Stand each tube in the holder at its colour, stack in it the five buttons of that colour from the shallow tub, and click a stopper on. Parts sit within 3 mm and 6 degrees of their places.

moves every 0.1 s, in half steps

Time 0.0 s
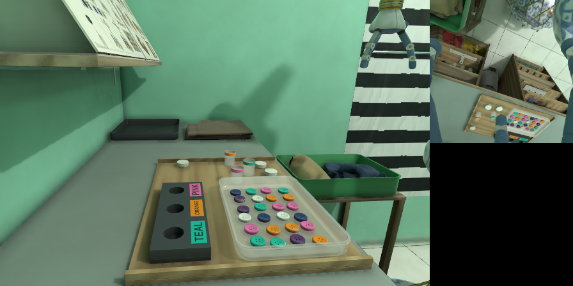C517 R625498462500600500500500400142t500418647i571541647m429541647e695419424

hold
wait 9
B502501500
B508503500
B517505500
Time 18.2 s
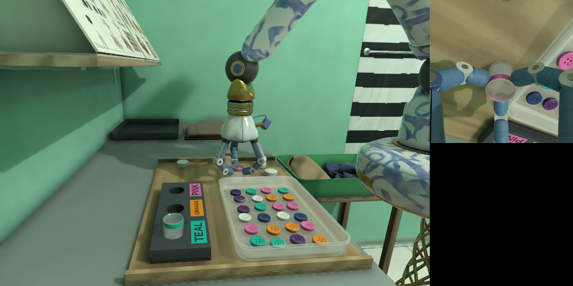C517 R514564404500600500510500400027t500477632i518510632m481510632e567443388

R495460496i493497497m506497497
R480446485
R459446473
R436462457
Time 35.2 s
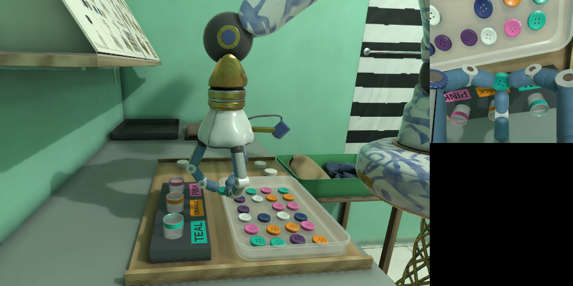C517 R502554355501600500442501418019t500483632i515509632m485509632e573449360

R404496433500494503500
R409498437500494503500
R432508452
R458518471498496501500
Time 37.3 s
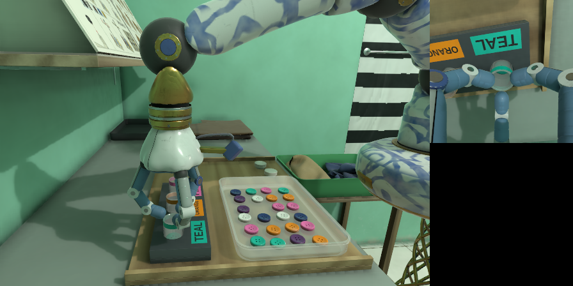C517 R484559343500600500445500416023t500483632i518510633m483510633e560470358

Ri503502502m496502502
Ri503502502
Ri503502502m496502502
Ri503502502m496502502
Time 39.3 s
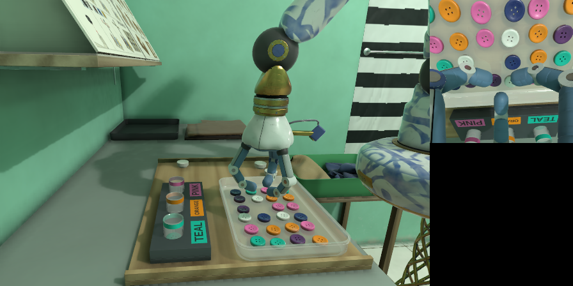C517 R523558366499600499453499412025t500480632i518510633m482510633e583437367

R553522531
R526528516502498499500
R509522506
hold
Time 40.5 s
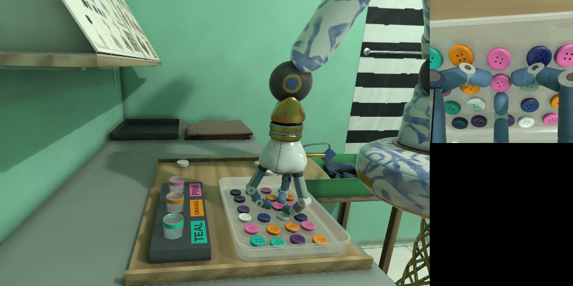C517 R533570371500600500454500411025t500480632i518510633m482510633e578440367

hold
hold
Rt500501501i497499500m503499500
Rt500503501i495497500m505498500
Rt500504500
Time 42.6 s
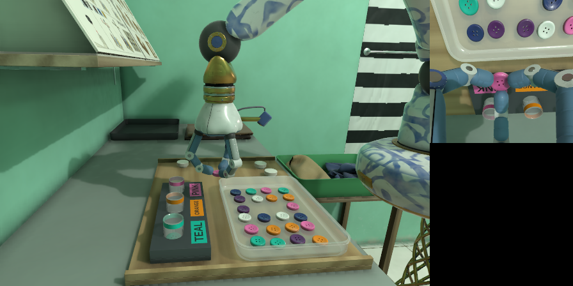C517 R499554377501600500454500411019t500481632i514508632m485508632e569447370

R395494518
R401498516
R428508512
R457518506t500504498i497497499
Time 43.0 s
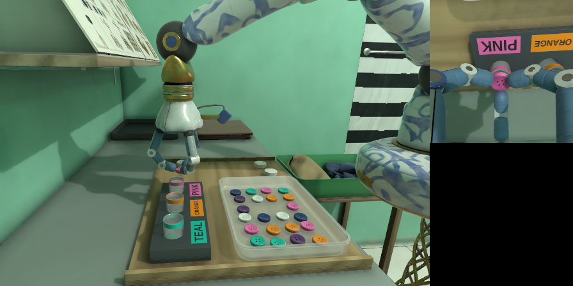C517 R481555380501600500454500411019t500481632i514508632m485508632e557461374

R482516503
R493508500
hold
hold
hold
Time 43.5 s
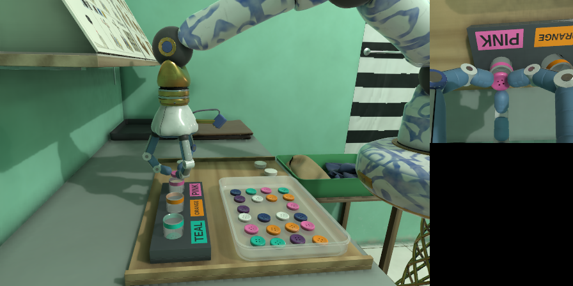C517 R480556380500600500454500411019t500482632i515508633m485509632e555464375

R500508500
R499516498
R500514500
hold
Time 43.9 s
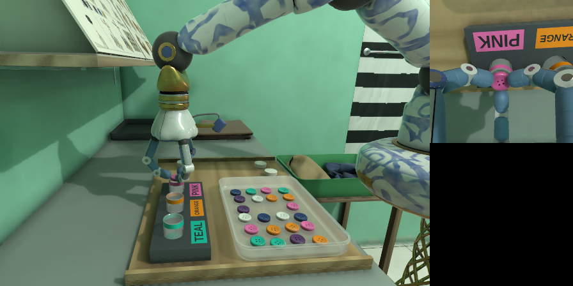C517 R479559380500600500454500411019t500482632i515508633m485509632e555465375

hold
Ri496497497m503496498
Rt499500500i502501499m498501499
hold
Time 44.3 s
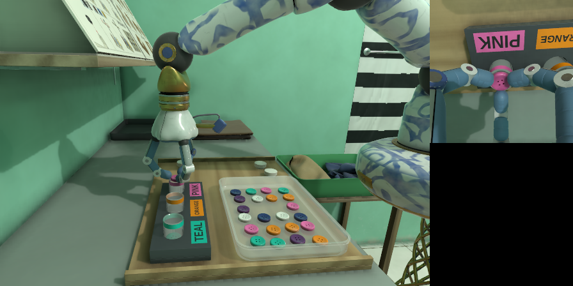C517 R480559380500600500454500411019t500482632i515508633m485508632e555465375

Ri503502502m498503502
Ri503502502m497503502
Ri503502502m497502502
Ri503502502m496502502
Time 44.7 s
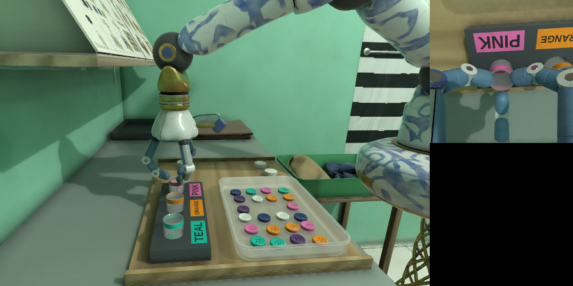C517 R480559380500600500454500411024t500482632i518510634m482511633e555465375

Ri503502502m496501502
Ri503502502m496502502
Ri503502502m496502502
Ri503502502m496502502
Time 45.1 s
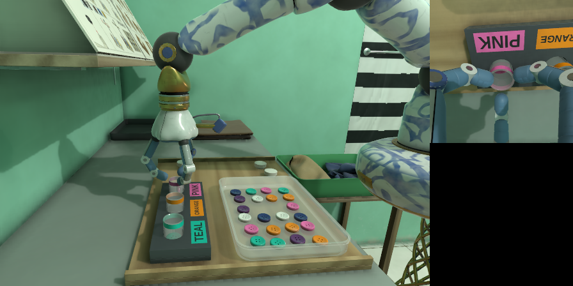C517 R480559380500600500454500411029t500481632i521512636m478512635e555465375

Ri504502502m496502502
Ri504502501m496502501
Ri504502501m497502501
R500498500t500487500i503502495m498501495
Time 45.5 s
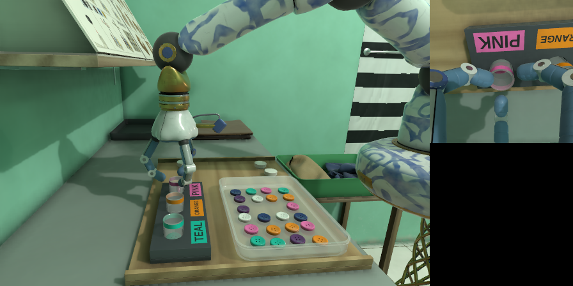C517 R480559380500600500454500411036t500481632i525514638m474515637e555465375

R500488500t500483504i507504500m494503501
R502478499t500481510i511506508m490506508
R500472497500496500500t500482513i515509511m486508512
R498474494500492500500t500482509i515509508m485509508
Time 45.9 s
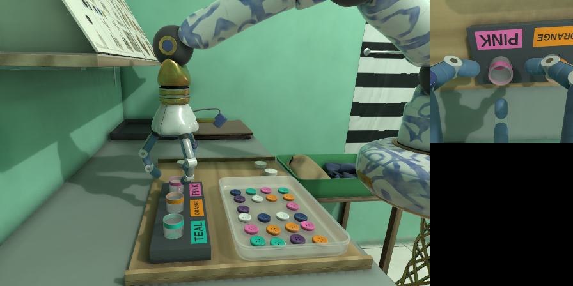C517 R480555379500600500455500411066t500461642i536521643m464521643e556463375

R498480490498490501500t500482505i514508503m486508503
R498486487497490500500
R500490486497490500500
R497494485500490500500t500497499
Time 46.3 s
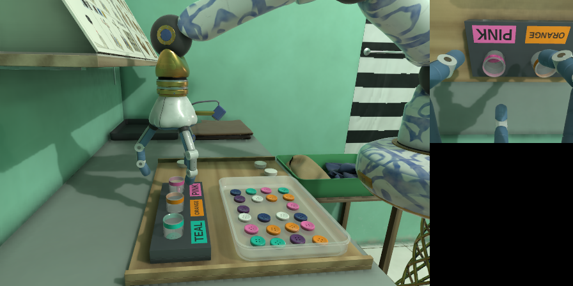C517 R479552377500600498462498408097t500443647i549528647m451528646e556462375

R497494485498490501500i501501500m499501500
R498496484498490501500t500499500
R498496484498490501500
R497496482498490501500
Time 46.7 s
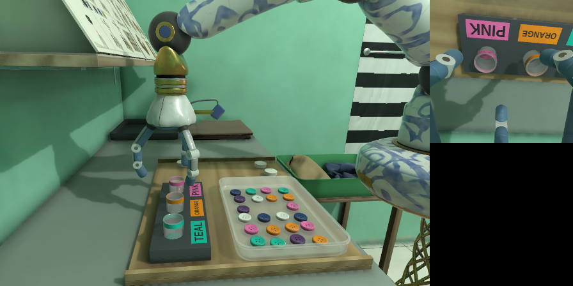C517 R479551374499600498469498405099t500442647i550529647m450529646e556462374

R497496485497492500500
R497496485497492500500
R497494485500490500500
R498496484500490500500
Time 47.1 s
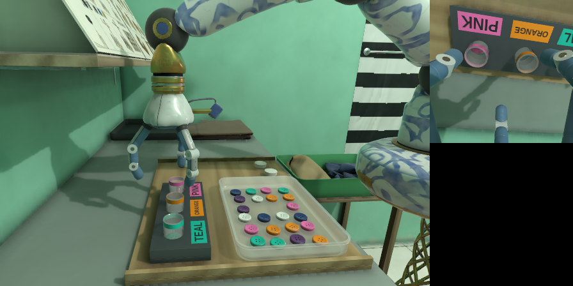C517 R478550370499600497475496403100t500442647i550529647m450529646e556463374

R498496484498490501500
R498496484498490501500
R498494484498490501500
R498496487498492501500
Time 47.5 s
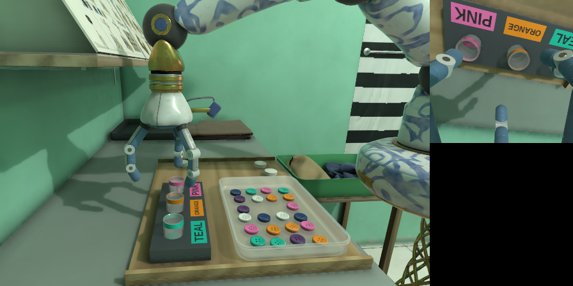C517 R478549367499600496481496402100t500442647i550529647m450529646e556463374

R499498491
hold
hold
hold
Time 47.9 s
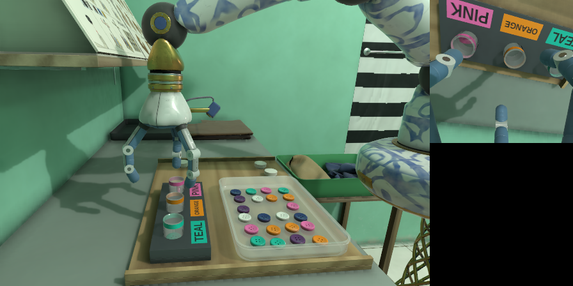C517 R477549366499600495484495401100t500442647i550529647m450529646e556463373

R496518501
R492534499e488526494
R493540497e489526491
R499532498
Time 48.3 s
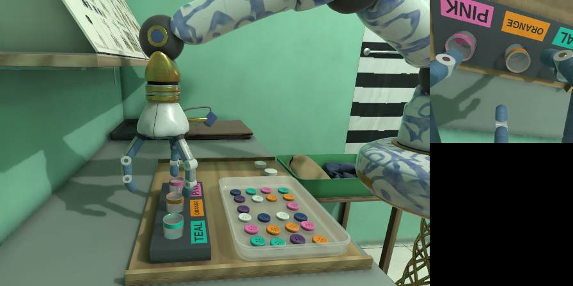C517 R476554365499600495484495401100t500442647i550529647m450529646e554467372

R500526500
R500524500
R500514500
hold
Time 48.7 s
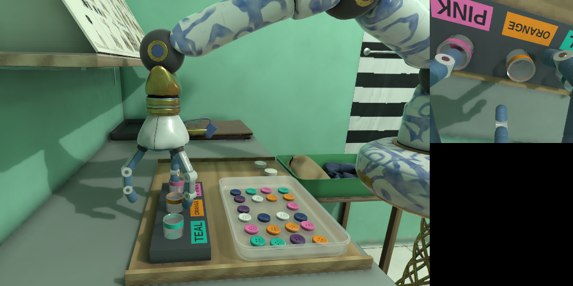C517 R476559365499600495484495401100t500441647i550529647m450529646e554469372

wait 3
Rt500502500
hold
hold
R504502499
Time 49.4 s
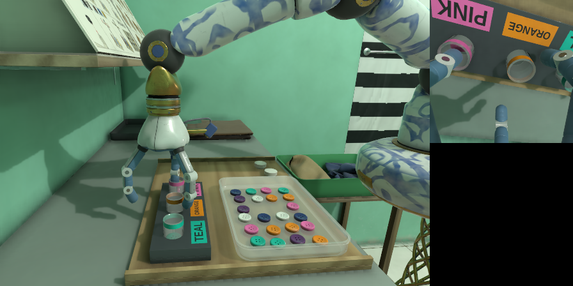C517 R476559365499600496484496401100t500442646i550529647m450529646e554469372

R507502500
R508502501
R508504501
R508506501
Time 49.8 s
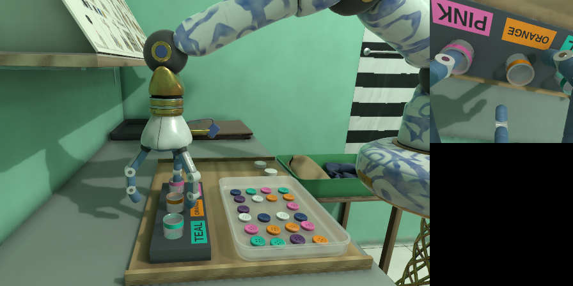C517 R478559366499600496484496401100t500442646i550529647m450529646e554467372

hold
R500500500t500502501
R496490498
R494474499
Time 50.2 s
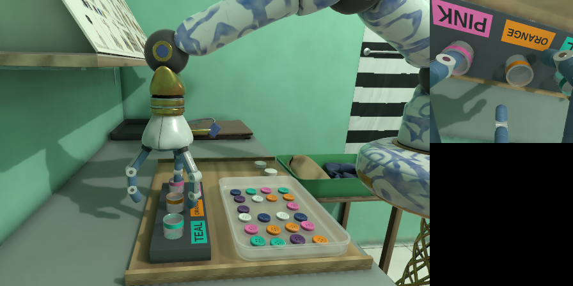C517 R478559366499600496484496401099t500443647i550529647m450529646e555467372

R497458500
R498452501t500499499
R500458500
R498476501
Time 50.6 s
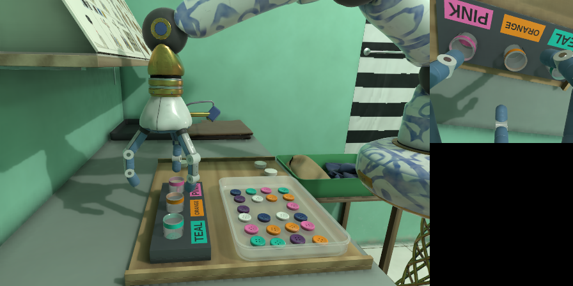C517 R477550366499600495484495401099t500443647i550529647m450529646e556464373

R500490500t500499500
hold
hold
R497514500
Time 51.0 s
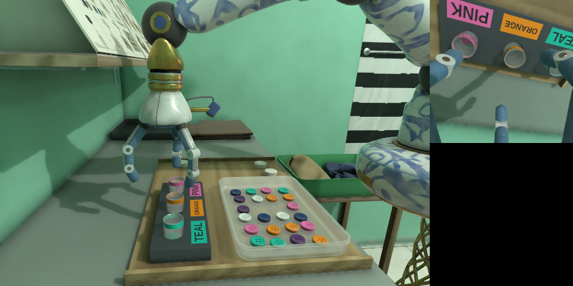C517 R477549366499600495484495401099t500442646i550529647m450529646e556463373

R493528500
R493532500
R496528501
R498524501
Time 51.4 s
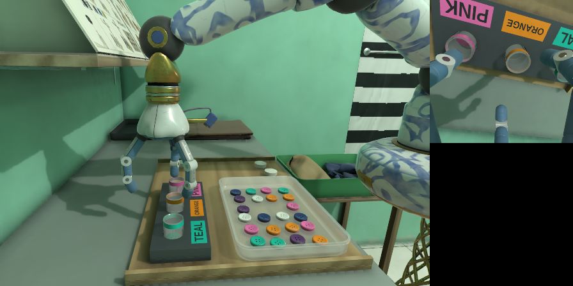C517 R476555365499600495484495401099t500442646i550529647m450529646e554467373

R500522500
R500520500
R500516500
R500510500
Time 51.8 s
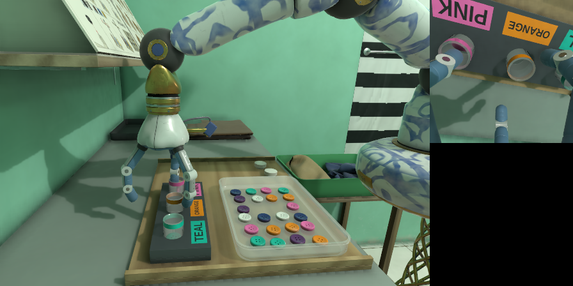C517 R476559365499600495484495401099t500442646i550529647m450529646e553469373

hold
hold
hold
hold
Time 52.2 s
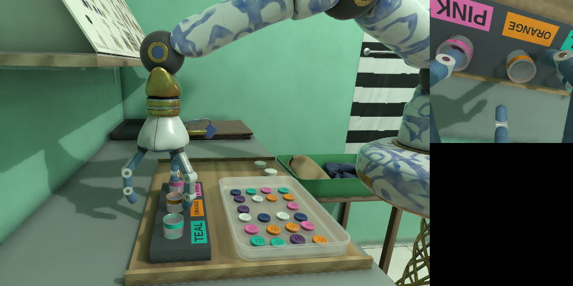C517 R476559365499600495484495401099t500442646i550529647m450529646e553469373

hold
R503502500
R506504501
R507502500
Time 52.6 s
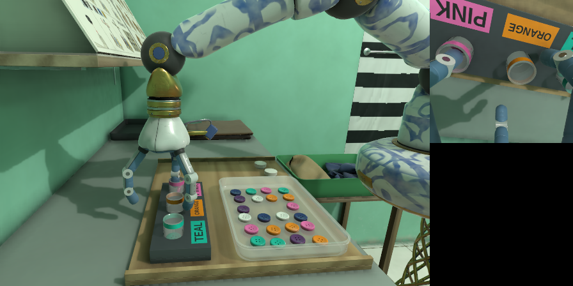C517 R477560366499600495484495401099t500442646i550529647m450529646e554468373

R507500500
R507500500
R507502500
hold
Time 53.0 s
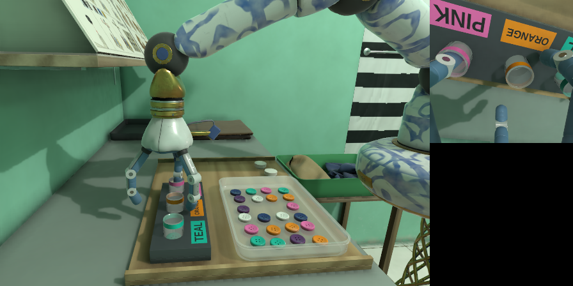C517 R478560366499600495484495401099t500442646i550529647m450529646e554467372

hold
hold
R497490500
R496478501
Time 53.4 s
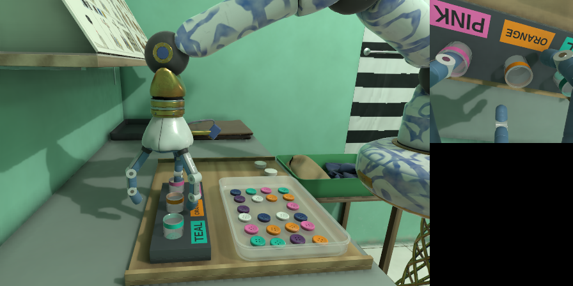C517 R478559365499600495484495401099t500442646i550529647m450529646e554467372

R496466501
R498458501e506488498
R500456500e508486497
R500462500
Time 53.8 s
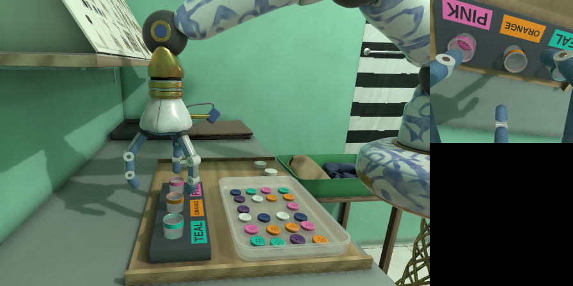C517 R478551365499600495484495401099t500442646i550529647m450529646e556464372

R500478500
hold
R500500500
hold
R503500500t500503500i497498500m503498500
R518500502500502500500t500509500i493496500m508496500
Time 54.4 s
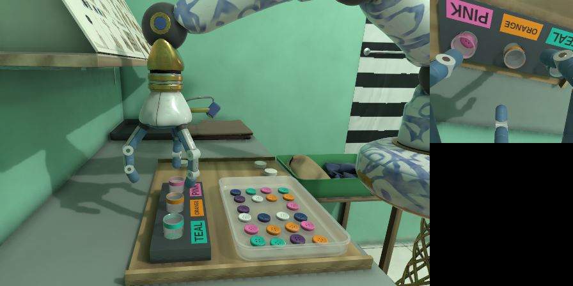C517 R478549366499600495484495401099t500442646i550529647m450529646e556463373

R537500504502504499500t500512500i489494500m511494500
R548500505502506499500i489494499m511494498
R552502505502506499500t500506500i490494495m510494494
R553502506502506499500t500508494i490494490m510494490
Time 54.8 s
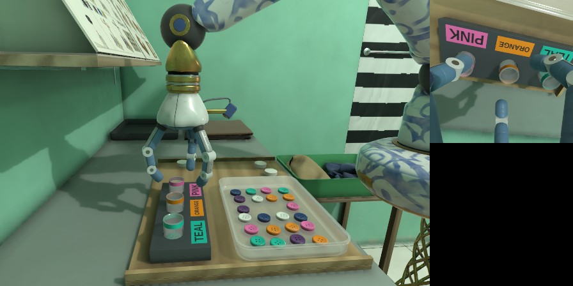C517 R486549366499600496480496402072t500454647i538522645m463522644e562455371

R555500505502508499500t500511490i489493487m511493488
R555500505502508499500t500511488i490494491m510494492
R555502505500506497500t500512491i490494495m510494495
R553502506500506497500i491495498m509495498e531470493
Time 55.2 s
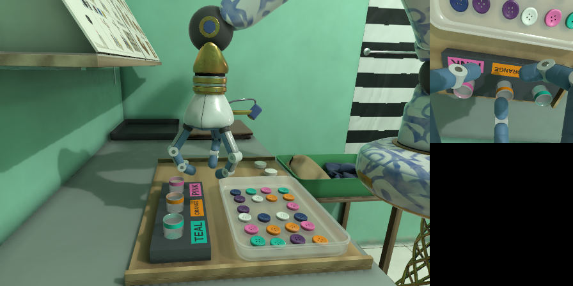C517 R496550367499600497476496403047t500466636i527515634m474515634e569447370

R553502506502508499500i495497499m505497499e533472491
R555502505502508499500t500503499i495497500m505497500e534472496
R555502505502506499500t500505499e533472499
R552500505502506499500t500507500m502499500e532474500
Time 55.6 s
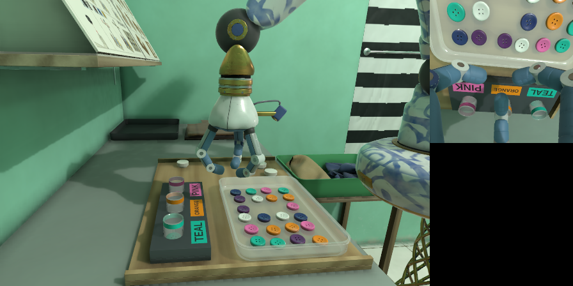C517 R509550369499600497470497405030t500474633i519511633m482511633e576441369

R552500505502508499500t500503500i498499499m502499499e532476500
R553502506502508499500t500503498i496498497m504498497
R553502506502506499500t500499500i499500500m501500500
R554502504502506499500t500501499i497499499m502499499
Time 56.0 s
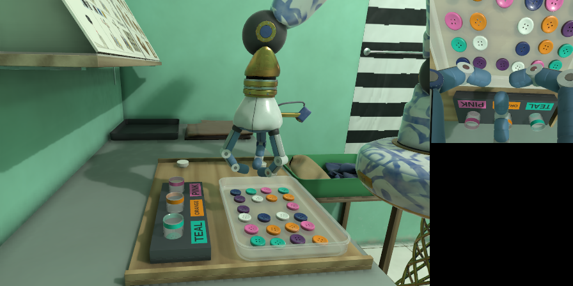C517 R520551370499600498465498406022t500478631i516509631m485509631e583435370

R554502504502506499500t500501501i502501501m498501501
R555502505500508497500m498501501
R553504506500508497500i502501501
R549512507502508499500
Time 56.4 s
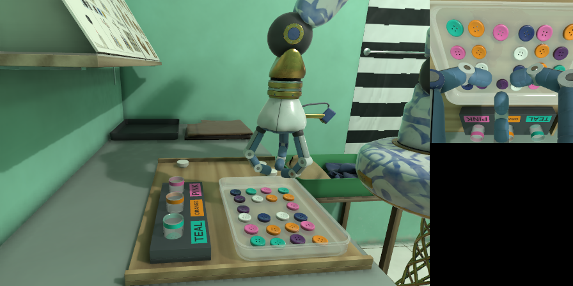C517 R532551371499600499460499408024t500479632i517510632m483510632e590431372

R545520505502506499500
R538530502502506499500
R528540502502506499500
R516542501500506500500
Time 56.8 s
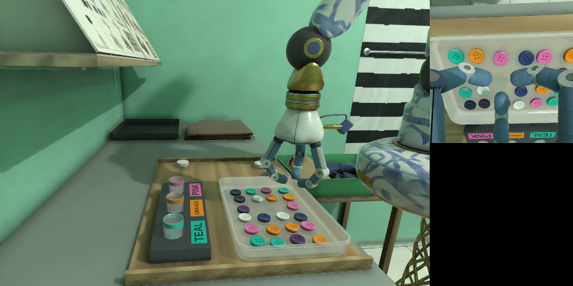C517 R540557372500600500456500410024t500479632i517510633m483510632e590431371

R506536501500504500500e480518485
R503524500
hold
hold
